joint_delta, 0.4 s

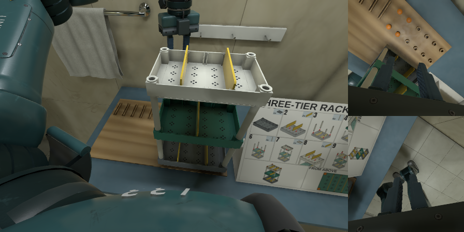R joints 131 72 -121 131 -76 88 -99, 331 -280 254, 1 1 -100, -43 -90 -1, 14. L joints 116 38 -111 73 -69 92 -101, 545 266 315, -1 -1 -100, 74 -67 0, 38. Torso joints 404. Base. Head 29 47. Camera 99 38 552, 60 33 -73, 48 -88 0

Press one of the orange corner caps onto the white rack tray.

L399522446481457369591500 B500500500 E500500
